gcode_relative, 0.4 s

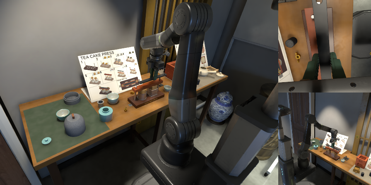R 451 -164 974, -1 -1 -100, -100 -2 1, 22. Base. Camera -211 476 1472, 64 -52 -56, -59 -81 7

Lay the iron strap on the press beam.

G91 G1 X13.7 Y18.4 Z-12.0 A0.3 B0.0 C0.5 S0.4
